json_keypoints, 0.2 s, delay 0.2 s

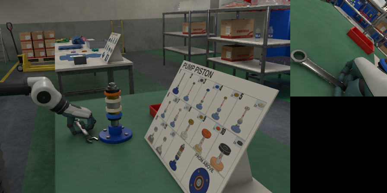R 485 -371 796, 11 1 -99, 99 9 11, 5, tips 18 32 105, 19 61 107, 7 43 71, -10 40 63, -21 40 57. Base. Camera 333 -1316 1209, 38 88 -29, 91 -40 -4
{"arm": {"points": [471.8, -372.5, 915.2, 472.2, -372.0, 794.5, 497.1, -369.8, 797.2], "thumb": [18.0, 31.9, 104.9], "index": [18.5, 60.7, 107.3], "middle": [6.6, 43.2, 70.8], "ring": [-10.0, 40.2, 62.7], "little": [-20.9, 39.6, 56.7]}, "base": [0.0, 0.0, 0.000]}

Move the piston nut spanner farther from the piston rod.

{"arm": {"points": [471.6, -372.1, 922.3, 474.1, -371.4, 801.9, 493.9, -369.7, 804.0], "thumb": [18.5, 39.3, 103.2], "index": [20.1, 50.7, 103.3], "middle": [6.6, 43.2, 66.2], "ring": [-10.0, 40.7, 58.5], "little": [-20.9, 39.8, 54.3]}, "base": [-0.2, 0.0, 0.000]}
